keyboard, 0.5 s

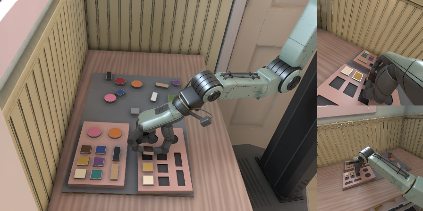R 26 662 546, -13 96 -24, -99 -14 -5, 14, tips 23 33 128, 24 78 130, 8 54 78, -14 51 69. Camera 706, 6 65 75, 100 -9 0

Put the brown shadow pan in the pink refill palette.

> a2 f16 x3
